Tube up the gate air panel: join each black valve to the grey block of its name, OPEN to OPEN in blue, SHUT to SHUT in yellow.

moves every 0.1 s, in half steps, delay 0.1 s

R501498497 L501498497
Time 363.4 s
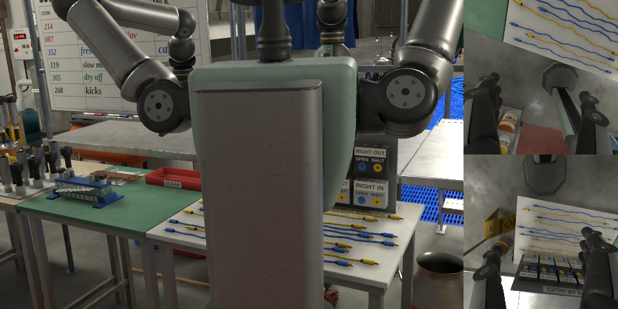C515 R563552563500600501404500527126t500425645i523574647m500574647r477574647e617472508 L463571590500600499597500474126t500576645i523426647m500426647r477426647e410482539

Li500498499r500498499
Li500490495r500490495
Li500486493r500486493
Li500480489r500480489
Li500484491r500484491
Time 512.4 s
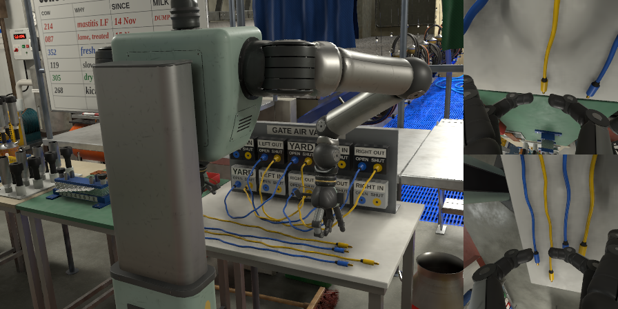C515 R557650565491597477551524583021t500480629i523602629m500519630r477602629e603538538 L454654660474593528441508420021t500520629i523397629m500481631r477399631e415541642

R478518459500498500500
R477526455e502534480 L501498496
R485532467e500542479 L501498496500498500500
R498534492
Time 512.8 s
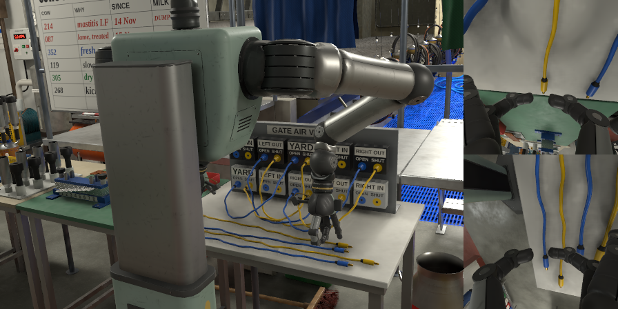C515 R553655556492597477550524583021t500480629i523602629m500519630r477602629e604544534 L454654659474593528441508419021t500520629i523397629m500481631r477399631e415541642

R508518512 L501498497500496500500
R514486525 L503500497500496500500
R524468536503500491500 L503498497500496500500
R534470548505498477500 L501498496
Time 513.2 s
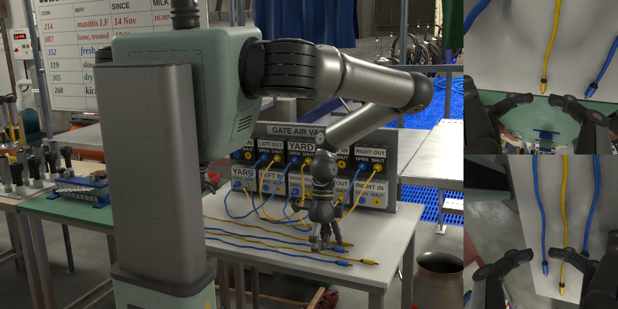C515 R555656560492597477550524583021t500480629i523602629m500519630r477602629e603543535 L454654659473593527443507418021t500520629i523397629m500481631r477399631e416541642

R542482558508498466500 L501498496500498500500
R545496563509498463500e459482574 L501498496500498500500
R545506561507498464500e454486573 L501498497500498500500
R544508559508500466500e452498566
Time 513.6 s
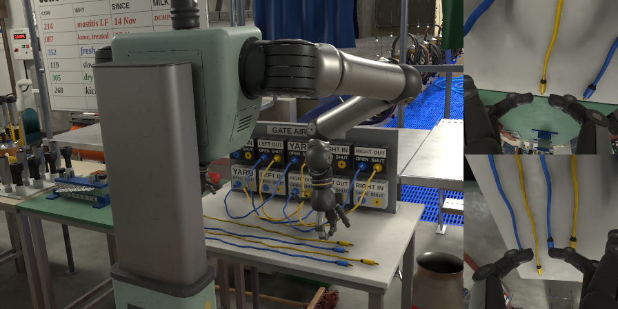C515 R565654573516597482553507585021t500480629i523602630m500519630r477602629e596540549 L454654659473593526445508417021t500520629i523397629m500481631r477399631e417541642

R536506547507500470500i500501499
R529504537505498477500
R517504522504498486500i500502498
hold
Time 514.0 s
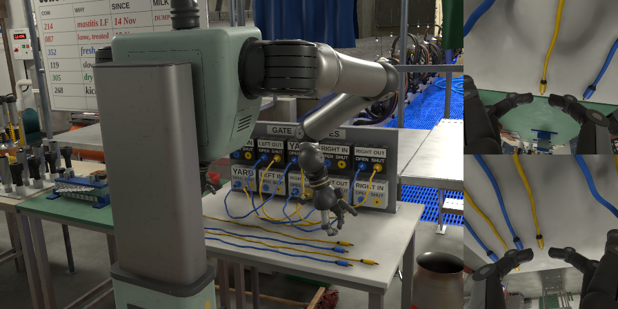C515 R573655583534593486552493585021t500480629i523601630m500519630r477602629e589541557 L454654659473593526445507417021t500520629i523397629m500481631r477399631e417541642

hold
R499498498i500502498
Ri500502498
hold
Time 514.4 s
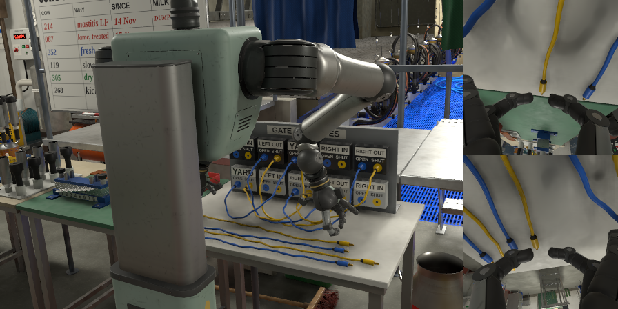C515 R573655584536592487552492585021t500480629i523602629m500519630r477602629e589541557 L454654659473593526445507417021t500520629i523397629m500481631r477399631e417541642

hold
Ri500502499 L500498500
hold
hold
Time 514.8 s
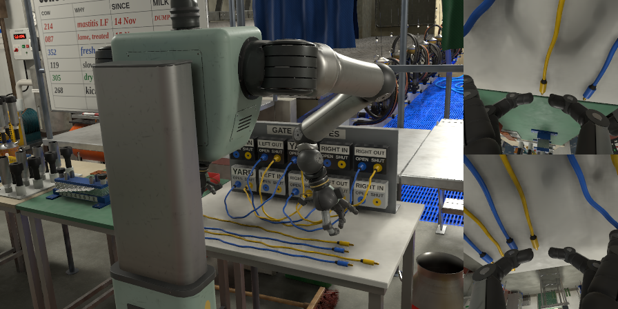C515 R573655584536592487552492585021t500480629i523603628m500519630r477602629e589541557 L454654659473593526445507417021t500520629i523397629m500481631r477399631e417541642

hold
R498510492500496500500 L499512498
R494524487500492500500 L501524496
R491534486500490500500 L500532494
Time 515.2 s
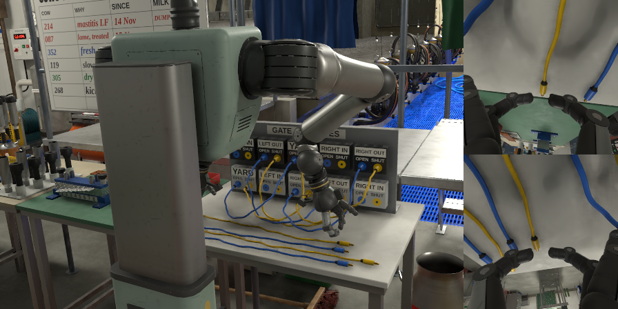C515 R573658583536592488550492587021t500480629i523604628m500519630r477602629e588543557 L455657659473593526445507417021t500520629i523397629m500481631r477399631e418543642

R493534490500492500500 L501534496
R496532493i500500501 L499532498
R497526497 L501526497
R499516498 L499514498
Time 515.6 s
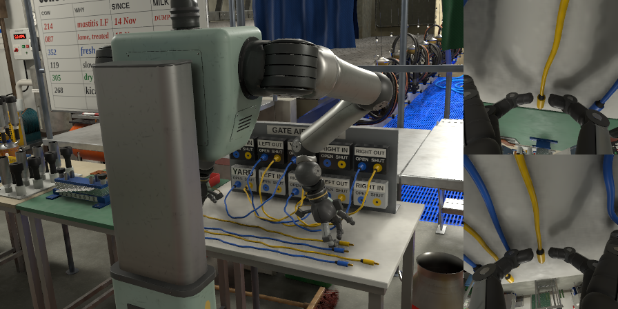C515 R572665582537592489546492588021t500480628i523604628m500519630r477602629e586548557 L455664658473593526445507417021t500520629i523397629m500481631r477399631e420547641

Ri500499501
hold
Rt500499502 Lt500501502
R501502497502500499500t500500502m500499500 Lt500500502m500502500
Rt500503501m500495500 L500502500t500497501m500505500
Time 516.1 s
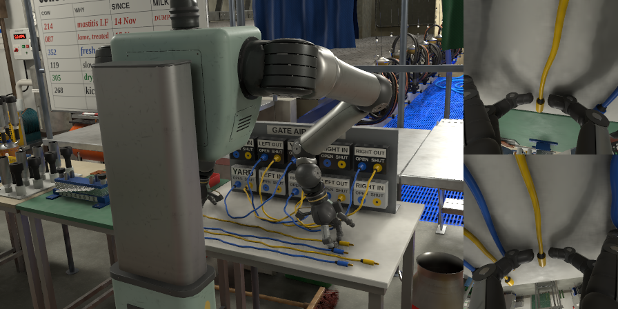C515 R571665581536592489546493588020t500481627i523602630m500519630r477602629e587548557 L455664658473593526445507417020t500520628i523397629m500481631r477399631e420548641

R501504497 L498504501t500496501
R502504499t500503501m500495500 Lm500505500
Rm500495500 Lm500505500
R502506499t500502502m500495500 Lt500498501m500505500
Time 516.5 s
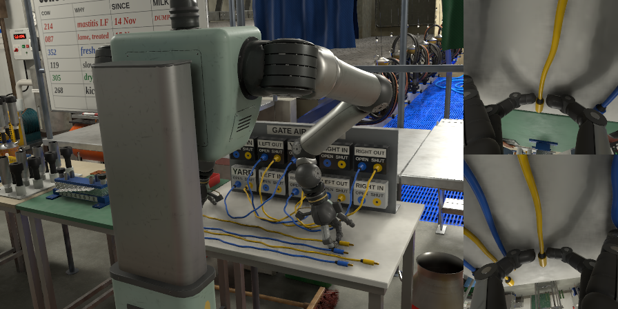C515 R571665581537592489546492588012t500484627i523602630m500514630r477602629e587548557 L454665658473593526445507417012t500516628i523397629m500487631r477399631e420548641

Rt500502502m500495500 Lt500498501m500505500
R500506500t500502502m500495500 Lt500498502m500505500
R503508501t500502502m500495500 Lt500497502m500505500
Rt500498502m500500501 Lt500502502m500501500
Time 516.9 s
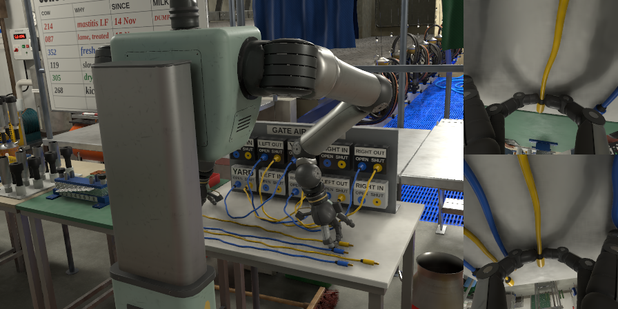C515 R571665581537592489546492588005t500486627i523602630m500509630r477602629e586548557 L454665658473593526445507417005t500514628i523397629m500491631r477399631e420548641

Rt500502500i500499501m500494497r500498502 Lt500497499i500502501m500507496r500499499
Rt500507497i500496503m500487492r500494505 Lt500493496i500505504m500514491r500502502
Rt500510496i500493506m500483489 Lt500489494i500506505m500518487r500506505
Ri500493506r500494505 Lt500490495i500506505r500507506
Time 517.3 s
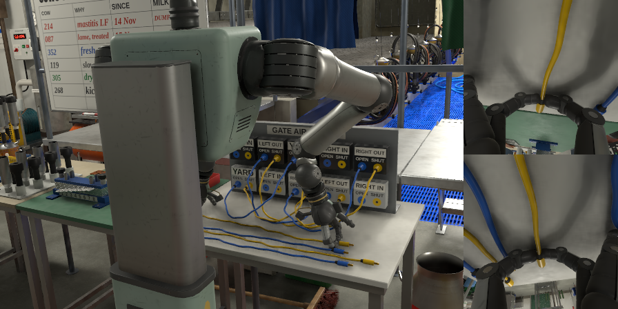C515 R572665581537592489546492588003t500486626i523601630m500507630r477599632e587548557 L454665658473593526445507417003t500513627i523400631m500493630r477401632e420548641

Rt500512494i500494505m500480485r500494505 Lt500487493i500506505m500521484r500507505
Rt500519488i500492506m500471474r500493505 L500504500t500480487i500506505m500530473
R501508497t500521486i500491507m500469471r500493505 Lt500479485i500506505m500532469r500503502
Rt500521486i500491507 Lt500479485m500532469
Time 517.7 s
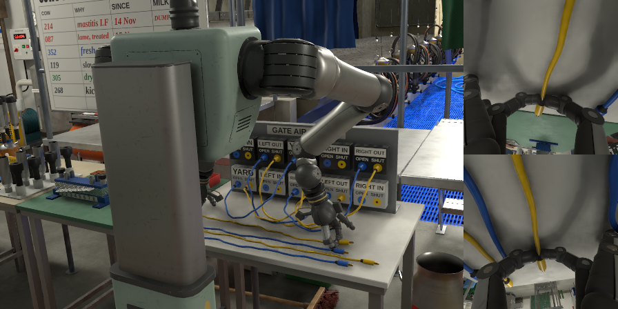C515 R572665582537592490546491588000t500488626i523598633m500506629r477592638e587548557 L455665658473593526445508417000t500512627i523402633m500494630r477411640e419548641

Ri500491507m500469471r500495503 Lt500479485i500508506r500499499
Li500508506
Rt500521486m500468471r500496502 L497504499499498503500
Rr500496502
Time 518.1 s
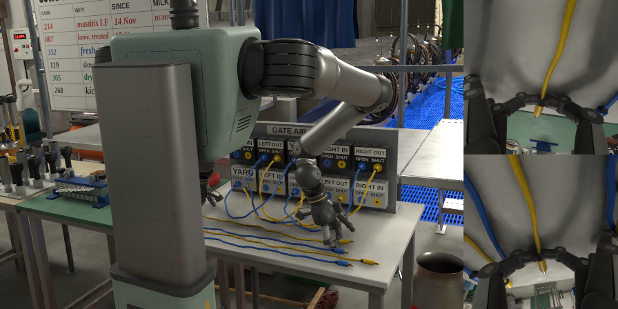C515 R572665582537592491546490588000t500488626i523597634m500506629r477587641e587548557 L455665659474593527445509417000t500511627i523404635m500494630r477415643e419548641

hold
R500504494t500521485m500468470r500496502 L497500497
R500486494496498501500 L494482495499500503500e501486504
R500464494496496501500m500467469r500496502 L493458492499504503500e492472507
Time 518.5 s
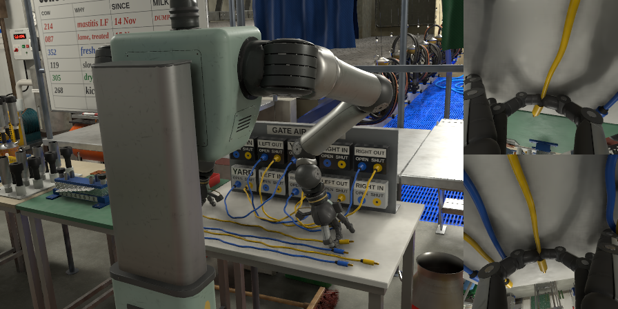C515 R572665582537592491546490588000t500489627i523597634m500506630r477583643e587547556 L455664659474593527445509417000t500511627i523405636m500494630r477416643e419547641

R496436495498494501500 L489432487498508501500e475458508
R492418494500492500500t500519487i500497502m500470474r500496501 L485414480497508499500t500482487i500503502m500530474r500496498e462450506
R490408495500488500500t500516490i500498501m500474479r500496502 L479406475499510498500t500485490i500503502m500526479r500498498e453448503
R485408499502484499500m500474480e510430505 L481404473499516498500i500502501m500526480r500497498e449446499
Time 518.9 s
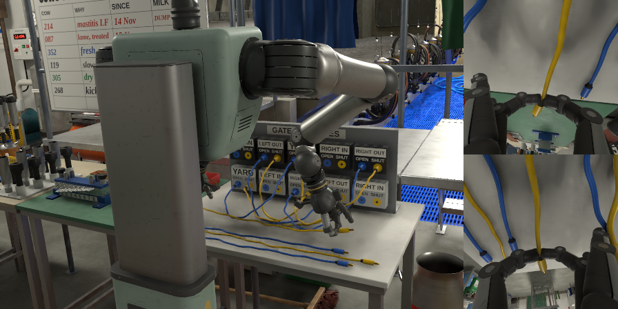C515 R570651581537593493541491591000t500489627i523587641m500506630r477578645e591537555 L452649656476593528441508420000t500511627i523411640m500494630r477415642e410536642

R477412507504476501500t500518487i500502499m500471475e495412518 L486406477499524496500t500482488m500529476e445450492
R468418517504470501500t500520485i500500499m500469471e484412522 L492414482499530496500t500480486i500499499m500531472r500502501e449442493
R463432522504468501500t500522483m500466467r500501499e485434518 L500432485498534494500t500478483i500501500m500533467r500502501e457446491
R462446525505466503500 L507446489500536494500i500503501e457462489
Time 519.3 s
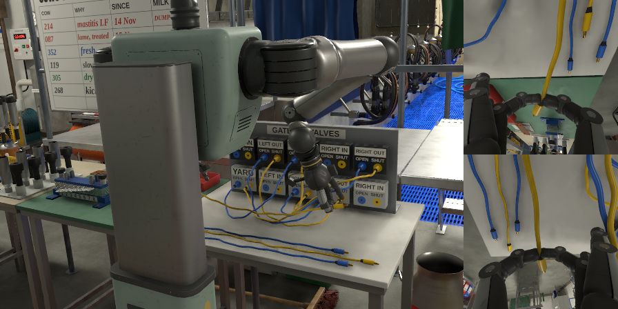C515 R564632584537593503522488597000t500489628i523584643m500506631r477576646e589520559 L450630651484594531427510433000t500511628i523413641m500494631r477414642e398524640

R460456527505464503500i500497501 L511456494500536494500i500504502r500502501e455476485
R460462527505464503500i500495502 L513462496500534494500t500481486i500506503m500530473r500503502
R459468528507466502500 L514466498500534494500t500484490i500507504m500526479r500505502
R457470530507466502500 L516468499500536494500t500487492i500507503m500522484r500504502
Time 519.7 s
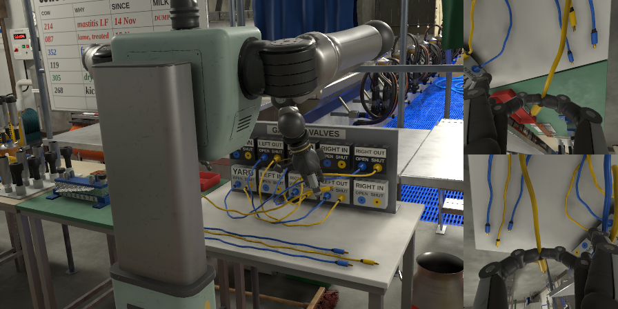C515 R556623591533593516496485599000t500489628i523580644m500506631r477577645e587513561 L452621650498594533412514455000t500511628i523418643m500495630r477417643e388520636

R455474531507464502500 L518470498500536494500t500486491i500504502m500524482r500501500
R455478535507464502500 L520472498500536494500t500483489i500501500m500527478r500502500
R455486537507464502500e492492507 L524476497498534494500t500484489i500501500m500526479
R454492540507464502500e488498510 L528478497500534494500t500487492i500502501m500522484r500504501
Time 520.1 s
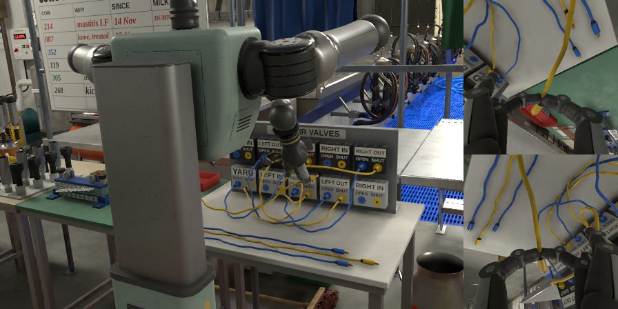C515 R546618599526592528471480593000t500489628i523578645m500506631r477577645e585511562 L456615650511595531404518480000t500511628i523423646m500495631r477421645e380519632

R449500544508464504500e494518508 L533480498500536494500t500485490i500501500m500524481r500503501
R446508547506464505500e496526508 L537484497499536492500t500488493i500501500m500519486
R445516551507464502500e488528514 L543488497499536492500t500487492m500521484r500500501
R444522556507466502500 L547492497500536494500t500488492i500499500m500520485
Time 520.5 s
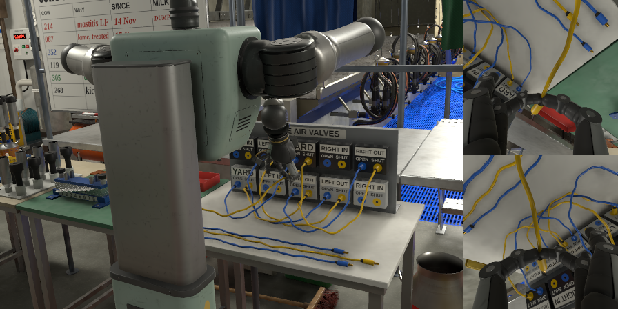C515 R534619610515591538447476581000t500489628i523578645m500506631r477577645e582515565 L464612650524594525403523506000t500511629i523425646m500495631r477424645e377519630

R444532560508466504500 L552498500498534494500t500488493m500519486r500499500
R446542568508466504500 L556504503498534494500
R457548568505468503500e477538520 L559508513500530494500i500499499
R466554572505472503500e471534520 L560514523500526494500
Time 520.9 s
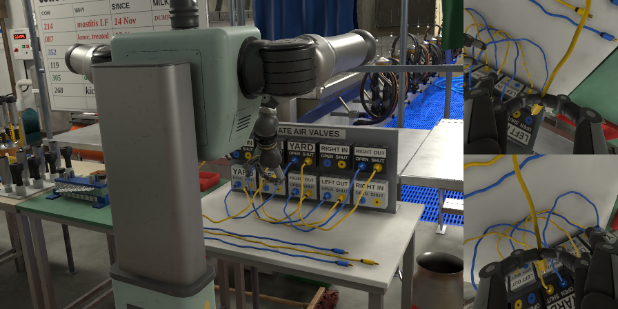C515 R522627625504590544429472564000t500489628i523578645m500506631r477577645e577523570 L476613651533593517409527530000t500511629i523423646m500495631r477423646e383520634

R479558574505478503500 L555518533501522496500
R493564576505482503500 L554526544501518496500t500487492m500521484
R509570573504486501500 L552532553499512498500t500488492m500520485
R520566569503492501500 L550532558499508498500t500487492m500521484
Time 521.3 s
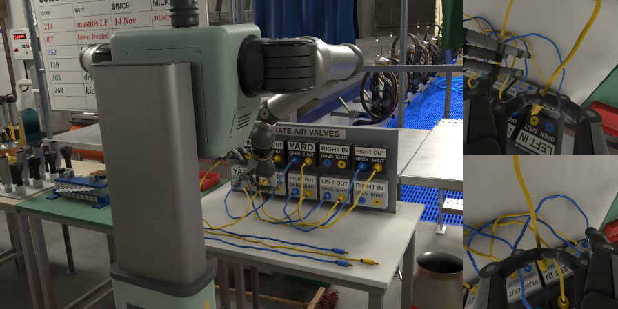C515 R518641641496589546420470551000t500489628i523578645m500506631r477577645e570533573 L488618660538592511415530544000t500511629i523423645m500495631r477423646e395522639

R526562563501496502500e466548511 L545532555t500488492i500501501m500520485
R524554555503496501500e467552508 L537530551502502499500t500487492m500521484
R518542543e475554500 L528522541502502499500t500488492m500520485
R513528527e477542501 L519514527t500488493m500520486
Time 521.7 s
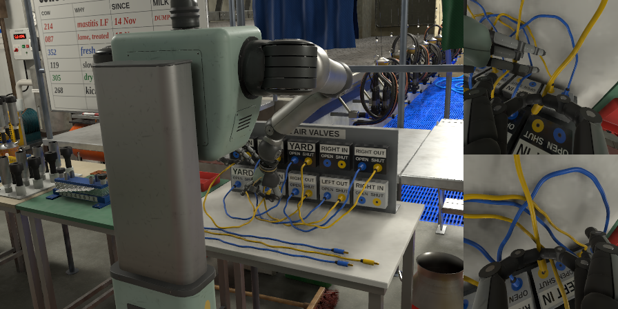C515 R523654655494588547418469547000t500489628i523578645m500506631r477578645e564544574 L498625672539592509417531547000t500511629i523423646m500495631r477423646e406526643

R508514512e485522500 L509506510
R503506501 L503500501i500499499
hold
hold
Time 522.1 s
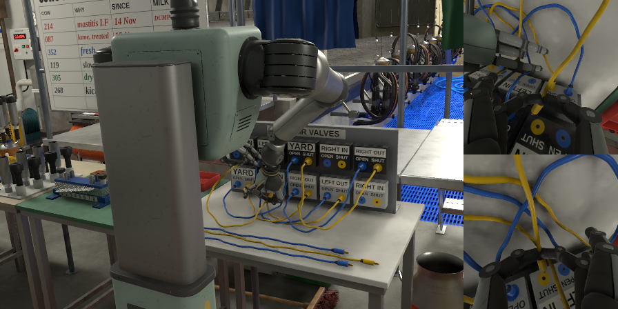C515 R524656658494588547418469547000t500489628i523578645m500506631r477578645e563546574 L499626675539592509417531547000t500511629i523423646m500495632r477423646e408527643

hold
R510502512 L502496508500492500500
R519502526498502501500 L505494517500484500500
R522502531498504501500 L507494523500480500500
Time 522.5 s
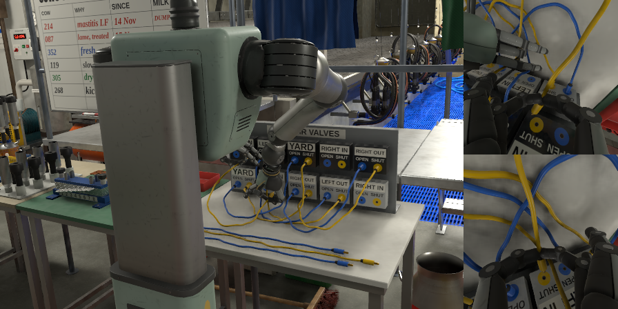C515 R526657661494588547418469548000t500489628i523578645m500506631r477578645e561547575 L500626677539591511415531542000t500511629i523422645m500495632r477423646e408527643

R522502531 L507494523500482500500
R518500524 L507494517500488500500
R513500515 L508496512
R511498513 L507498510
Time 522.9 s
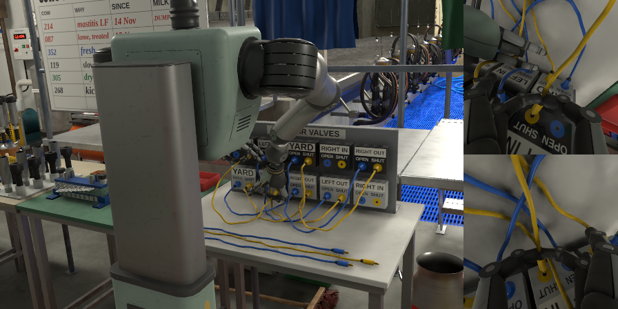C515 R529657666494588547418469549000t500489628i523578645m500506631r477578645e558549576 L501625681538591515411531534000t500511629i523422645m500495632r477423645e411527643

R511496513 L507498510
hold
R508496504 L505496503t500487491m500522483
Lt500485489m500525480
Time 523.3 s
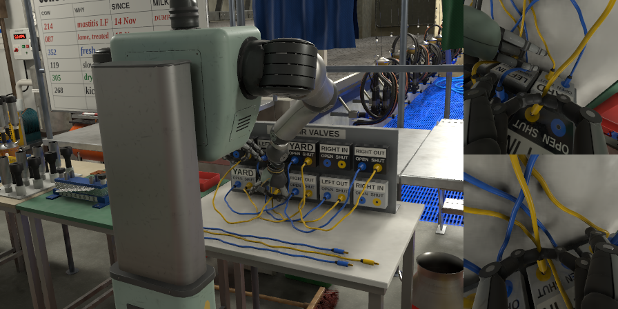C515 R530657668495588547418469548000t500489628i523578645m500506631r477579645e556550576 L502625682538592515411531534000t500511629i523422645m500495632r477423645e412528644

Lt500482487m500527476
L505496503t500480484m500531470
R507492502500502500500 L509494501t500478482m500533466
R507488502502502499500 L511492501t500477481m500534464
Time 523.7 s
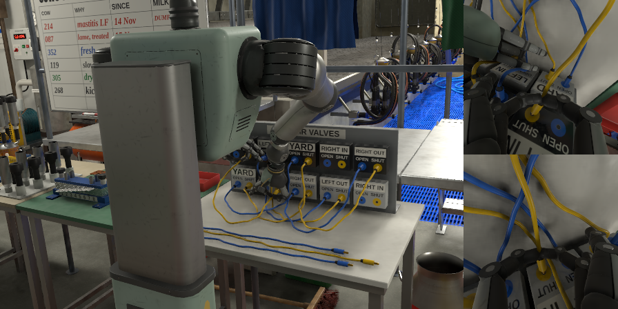C515 R530657668495588548418469548000t500489628i523578645m500506631r477579645e557550576 L502625682537592515411531534000t500511629i523422645m500495631r477423645e412528644

R509486503504500499500 L513488500m500534465
R510482505506500498500 L515486501
R511482507 L516486503
R512484511 L515486508
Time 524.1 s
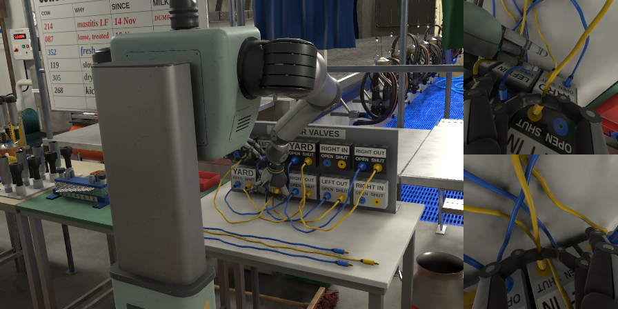C515 R531656668496586551418469547000t500489628i523578645m500506631r477578645e559549575 L503624682537592514411531534000t500511629i523422645m500495631r477424646e413527644

R512486513 L512488511
R513486515 L512490511502500499500
L512490511
hold
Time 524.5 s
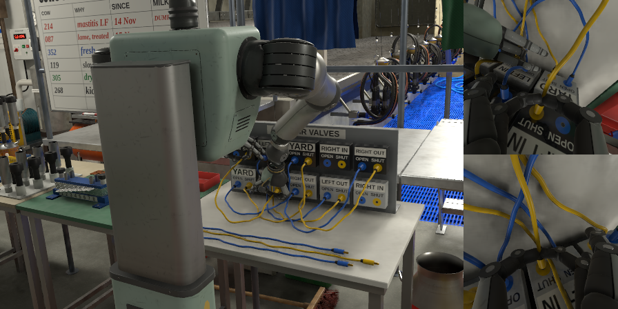C515 R531656668496586550417469547000t500489628i523578645m500506631r477578645e558549575 L503624682537592514411530535000t500511629i523422645m500496631r477424646e414527644

R512488513
hold
hold
hold
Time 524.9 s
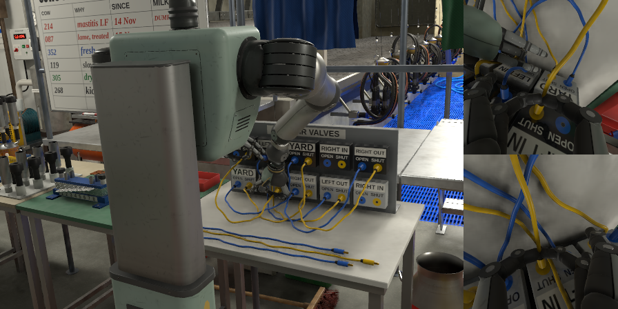C515 R531655669496586551418469547000t500489628i523578645m500506631r477578645e558549575 L503624682537592514411530535000t500511629i523422645m500496631r477424646e414527644

hold
hold
R513482515 L515488514
R516478522 L519488519e522490503
R521478527 L522486524e524492503
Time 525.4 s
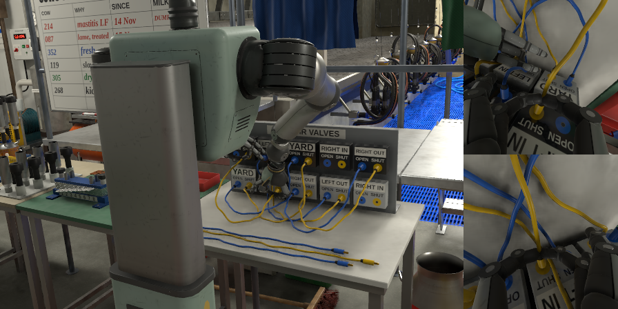C515 R531655669496586550417469547000t500489628i523578645m500506631r477578645e558549576 L503624683537592513412530536000t500511629i523422645m500496631r477425646e415526644

R524478530502502499500 L524486528
R527480531t500523482m500466466 L524486530
R527480531 L525486532
R529480531
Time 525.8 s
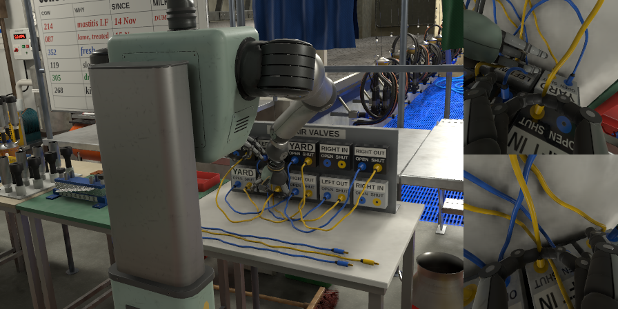C515 R531655669496587550417469547000t500489629i523578645m500506631r477578645e556550576 L503623683537592512412530537000t500511629i523422645m500496631r477425647e416526644

hold
hold
R533478531 L525488532
R536476535 L527488533
R539476538 L529488537
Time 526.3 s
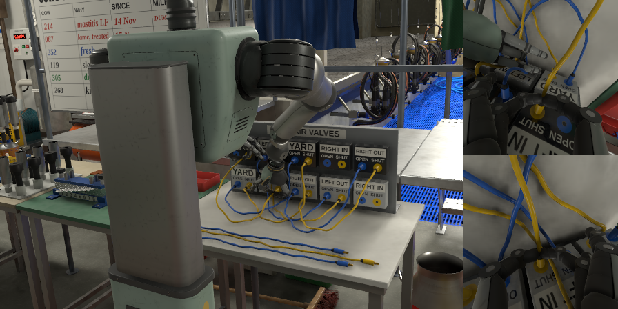C515 R531655669496587550417469547000t500489629i523578645m500506631r477578645e556550576 L503624683537592512412530537000t500511629i523422645m500495631r477425646e417527644

R540478540 L531488538
L529488539
R539480536
L529490537
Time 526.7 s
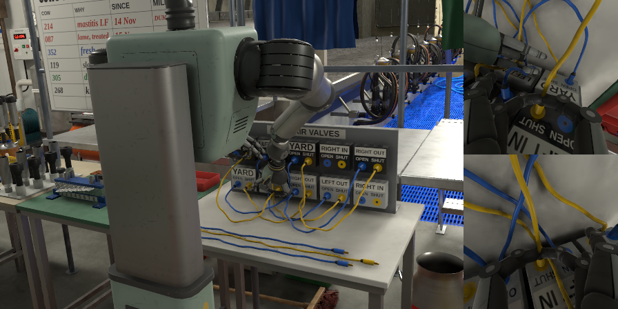C515 R532654670497586550417470547000t500489629i523578645m500506631r477578645e556550576 L504624683538592512413530539000t500511629i523422645m500496631r477426647e417527644

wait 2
L531488538
L534488540
L536488539
L540488540
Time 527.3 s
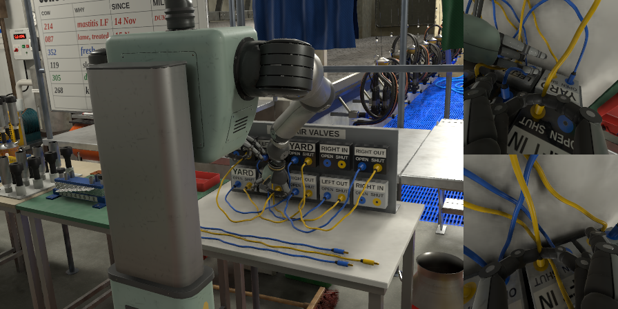C515 R532654670496586550417469547000t500489629i523578645m500506631r477578645e556550576 L504624683538592512414531540000t500511629i523422645m500496631r477426647e417527644

L540492540
L538496540
L532496542
L530494543
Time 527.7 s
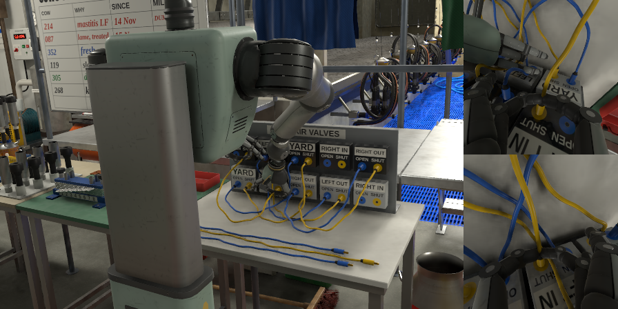C515 R532654670496586550417469547000t500489629i523578645m500507631r477578645e556550576 L504624683539591512414531541000t500511629i523422645m500495631r477425646e417527644

L530490543
L532488542
R539480536
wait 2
L532488542
L531486545
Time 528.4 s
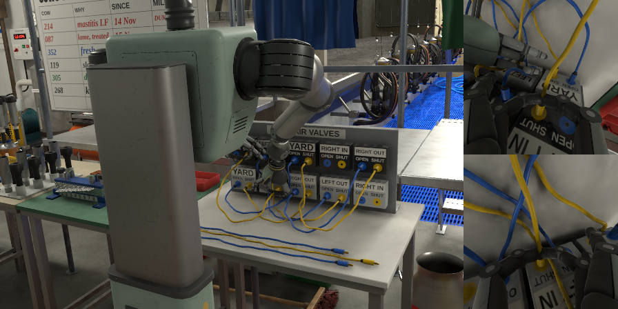C515 R532654670496586550417469547000t500489629i523578645m500507631r477578645e556550576 L504624683539592512414531541000t500511629i523422645m500495631r477424646e418527644

L533488544
L534490542
hold
L533488544
hold
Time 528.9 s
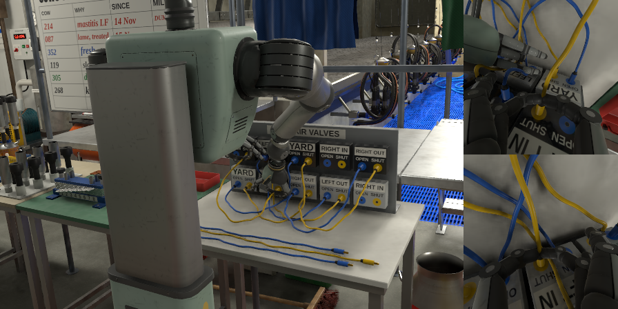C515 R532654670496586550417469547000t500489629i523578645m500507631r477578645e556550576 L504624683538592511414531541000t500511629i523422645m500495631r477424646e418527644

hold
R526484521 L529494537
R514490506 L527498531
R505494496 L523500526
R498496488 L522502522
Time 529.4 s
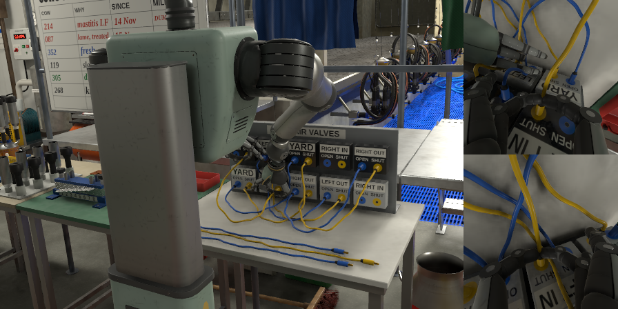C515 R532654670498586552417469547000t500489629i523578645m500506631r477578645e558549576 L504624683539591512414531541000t500510628i523422645m500495631r477424646e416527644

R497496490
Rt500523480m500465464 Lt500478484m500532469
hold
hold
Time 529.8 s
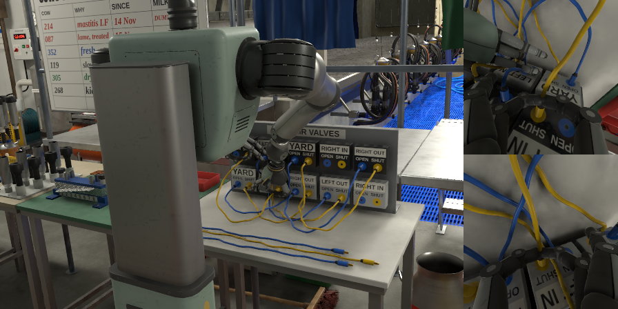C515 R531654669498586552417469547000t500489629i523578645m500506632r477578645e559549575 L504625683539591513414531540000t500509626i523422645m500497629r477422645e416528644

Rt500524480
hold
L520498523500488500500
L516498518502490499500
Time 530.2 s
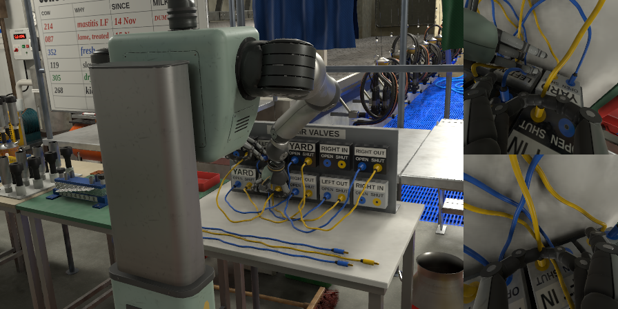C515 R531654669498586551417469547000t500490629i523578645m500506632r477578645e559549575 L504625683539591513414531540000t500509627i523422645m500497629r477423645e415528644

Rm500464463 L512500513502494499500
L511500507502496499500
L508502506
hold
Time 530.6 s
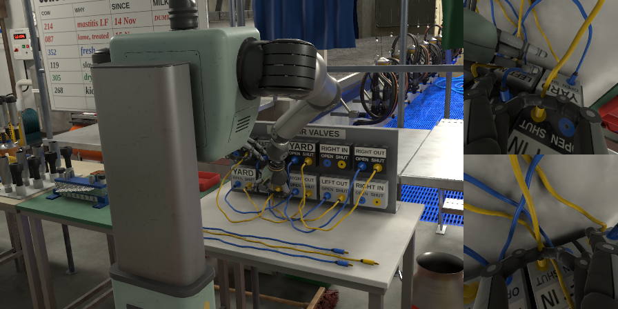C515 R531654669498586551417469547000t500490629i523578645m500506632r477578645e559549575 L504625683539591515414531540000t500510627i523422645m500497629r477423646e414528644

hold
L507500502
L503498497499498498500
L500498494
